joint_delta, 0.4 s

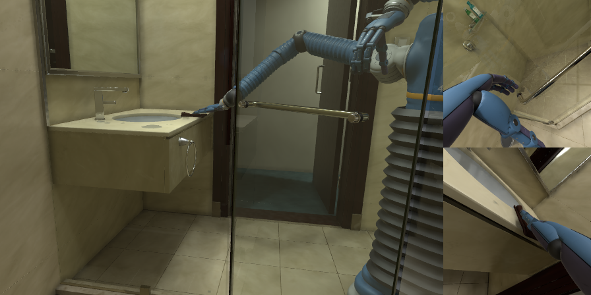R joints 34 110 -67 97 29 -45 115, 409 -1030 731, 10 -30 -95, 29 -90 32, 30, tips 62 120 84, 26 159 114, 4 172 118, -19 163 112. L joints 117 27 -86 128 74 -96 100, 534 -44 1017, 0 0 -100, -100 0 0, 116, tips 15 27 139, 23 -111 142, 6 -111 142, -10 -112 137. Torso joints 236. Camera 1354 408 976, -57 -79 -21, -81 58 2

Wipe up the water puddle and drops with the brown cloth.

R501469552534517435465502t501500500i503507488m502497502r500500500
